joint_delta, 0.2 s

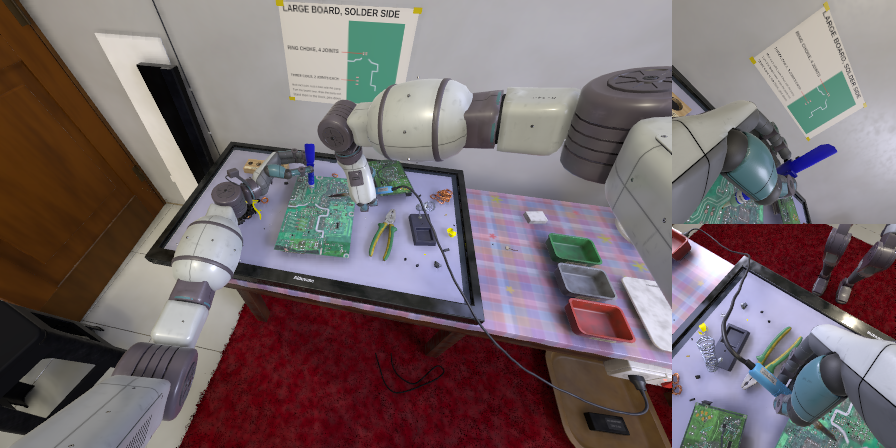R joints 117 23 -106 85 81 -87 -108, 793 -105 760, 58 -30 -76, -80 -5 -60, 12, tips 21 42 152, 30 75 154, 6 75 154. L joints 56 14 -10 72 103 -44 6, 884 88 784, 8 -100 0, -100 -8 1, 23, tips 21 -35 154, 30 -81 154, 6 -75 155. Torso joints 372. Base. Head 0 52. Camera 231 -1 1315, 62 0 -78, 0 -100 0

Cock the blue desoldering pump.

R486462499443494511483488t504529488i499481492m500490496 L499487511476511497463486t501496499i500502499m500502499
